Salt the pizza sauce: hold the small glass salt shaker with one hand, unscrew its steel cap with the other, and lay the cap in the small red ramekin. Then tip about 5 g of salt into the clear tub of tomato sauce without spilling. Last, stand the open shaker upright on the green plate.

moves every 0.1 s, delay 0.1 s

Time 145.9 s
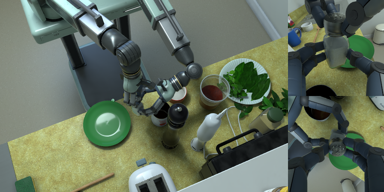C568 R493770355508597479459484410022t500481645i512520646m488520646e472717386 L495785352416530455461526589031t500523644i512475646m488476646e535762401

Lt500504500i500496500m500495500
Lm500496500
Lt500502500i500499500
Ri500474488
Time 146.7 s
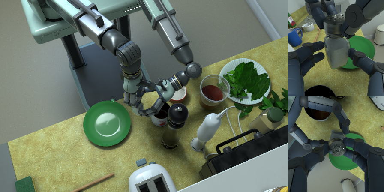C568 R493770355508598479459484410022t500481645i512520646m488520646e472717385 L495785352417527451457525587042t500530645i512470646m488470646e533763403

L496498500500491507500t500496501i500504501m500504501
Lt500496501
L499499500500498502500i500504500m500505500
Lt500495500i500506500m500506500
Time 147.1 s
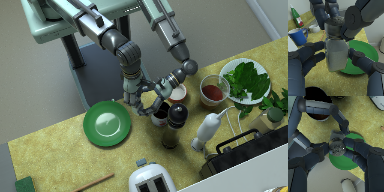C568 R493770355508598479459484410022t500481645i512520646m488520646e472717385 L494784352420522445449522583037t500528646i512473647m488473647e531765407

Lt500499500i500506500m500506500
Lm500501500
Lt500492498i500504499m500506498
Lt500478492i500513495m500515495
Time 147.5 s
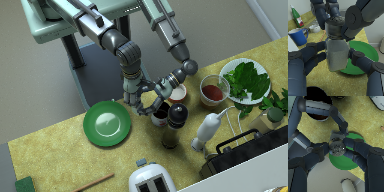C568 R493770355508598479459484410022t500481645i512520646m488520646e472717385 L494784352420521444448521583035t500528646i512477647m488475647e531765407

Lt500467485i500522491m500524491
Lt500466483i500525489m500527489
Lt500467484i500525490m500527489
hold
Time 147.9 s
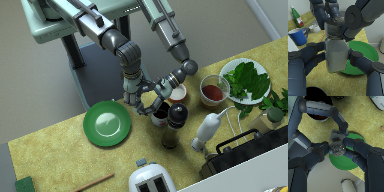C568 R493770355508598479459484410022t500481645i512520646m488520646e472717385 L494784352420521444448522583030t500524645i512478646m488476646e531765407

Li500525490
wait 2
Lt500483494i500513496m500514496
Lt500499500i500501500m500501500
Lt500502500i500498500m500498500
Lt500504500i500496500m500496500
Lt500506500i500493500m500494500
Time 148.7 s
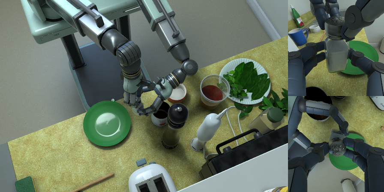C568 R493770355508598479459484410022t500481645i512520646m488520646e472717385 L494784352420521444448521583036t500527645i512475647m488474647e531765407

Lt500506500i500493500m500494500
Li500495500m500497500
Lt500501500i500498500
L500499501500497501500
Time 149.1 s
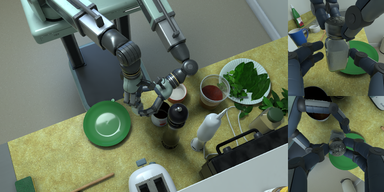C568 R493770355508598479459484410022t500481645i512520646m488520646e472717385 L494784352420521444448521583046t500533645i512469647m488469647e531765407

Rt500530485i500473487 L500500502500491502500
L500500503500485503500
L499500504499482504500
L499500503499482504500
